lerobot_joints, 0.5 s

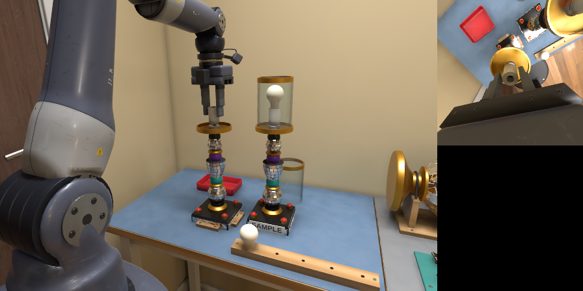R joints -2 27 69 0 84 -165, 529 15 329, 1 0 -100, -23 -97 0, 38. Torso joints 461. Base. Camera -122 -348 458, 84 45 -29, 46 -89 -4
{"j1.pos": -1.8, "j2.pos": 26.6, "j3.pos": 69.0, "j4.pos": -0.3, "j5.pos": 84.1, "j6.pos": -164.9, "grip.pos": 34, "t1.pos": 461.0, "forward.pos": 0.0, "left.pos": 0.0, "turn_left.pos": 0.0}

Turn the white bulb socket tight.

{"j1.pos": -1.8, "j2.pos": 26.5, "j3.pos": 69.0, "j4.pos": -0.3, "j5.pos": 84.1, "j6.pos": -164.7, "grip.pos": 0, "t1.pos": 461.0, "forward.pos": -0.2, "left.pos": 0.1, "turn_left.pos": 0.0}
